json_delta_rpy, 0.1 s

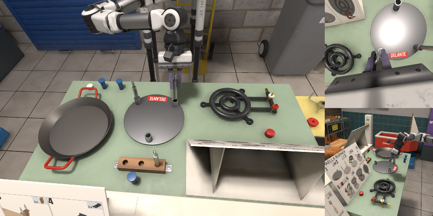R 671 6 134, 34 -1 -94, 0 -100 1, 15. Base. Camera 1148 4 616, -61 -7 -79, -3 100 -7

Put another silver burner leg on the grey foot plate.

{"arm": {"position": {"x": 0.0, "y": 0.0, "z": -2.6}, "grip": 0.00}}
